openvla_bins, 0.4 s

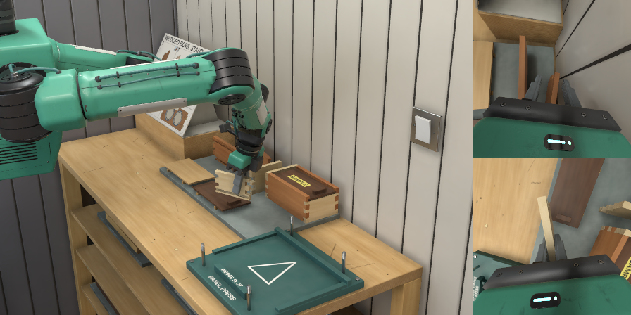R 6 82 1797, -19 84 50, 54 -34 77, 11. L 35 -72 2128, -10 50 86, 93 -26 26, 43. Base. Camera 861, -2 -92 -38

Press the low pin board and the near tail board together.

109 130 118 129 182 150 1 128 128 128 128 128 128 100 128 128 128
